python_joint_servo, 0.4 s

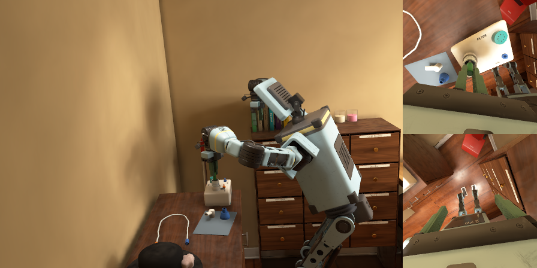R joints 153 27 -82 100 -49 107 -98, 353 -94 321, 0 0 -100, 0 -100 0, 110. L joints -24 116 63 104 110 -97 16, 447 377 166, 0 0 -100, -36 -93 0, 14. Torso joints 435. Base. Camera -314 1994 837, 43 -87 -25, -90 -42 -10
right.servo_j([2.668, 0.471, -1.425, 1.747, -0.855, 1.867, -1.707])
right.gripper.move(0.110)
left.servo_j([-0.412, 2.028, 1.091, 1.824, 1.920, -1.697, 0.281])
left.gripper.move(0.014)
torso.move(0.435)
base.move(0.000, 0.000, 0.000)

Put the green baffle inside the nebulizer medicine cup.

left.servo_j([-0.418, 2.013, 1.080, 1.845, 1.908, -1.681, 0.285])
left.gripper.move(0.011)
